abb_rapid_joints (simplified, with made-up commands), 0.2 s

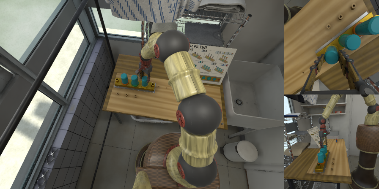R joints -18 38 34 73 0 35 59, 639 202 145, 0 0 -100, 66 75 0, 51. Torso joints 400. Base. Camera 43 198 1070, 44 2 -90, 5 -100 0
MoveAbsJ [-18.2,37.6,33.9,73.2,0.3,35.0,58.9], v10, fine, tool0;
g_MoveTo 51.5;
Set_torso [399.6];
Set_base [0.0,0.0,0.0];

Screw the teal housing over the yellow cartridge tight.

MoveAbsJ [-18.2,37.6,33.8,73.2,0.2,35.1,84.7], v10, fine, tool0;
g_MoveTo 45.7;
Set_base [0.2,0.1,0.0];
